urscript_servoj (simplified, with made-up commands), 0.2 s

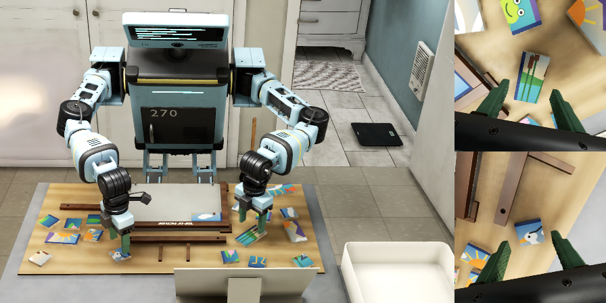R joints 120 14 -105 49 -78 82 -90, 660 -156 62, 0 0 -100, 83 56 0, 63. L joints 111 37 -86 83 86 -91 -1, 580 228 62, 1 0 -100, 73 68 1, 63. Torso joints 418. Base. Camera 1920 44 1173, -84 6 -54, 5 100 4
right: servoj([2.0861, 0.2410, -1.8314, 0.8577, -1.3542, 1.4303, -1.5672])
right: rq_move(109)
left: servoj([1.9307, 0.6443, -1.4972, 1.4508, 1.4936, -1.5822, -0.0218])
left: rq_move(108)
set_torso([0.418])
set_base([0.000, 0.000, 0.0000])

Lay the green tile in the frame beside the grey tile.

right: servoj([2.0835, 0.2339, -1.8343, 0.8387, -1.3575, 1.4344, -1.5829])
left: servoj([1.9304, 0.6465, -1.4972, 1.4548, 1.4918, -1.5806, -0.0200])
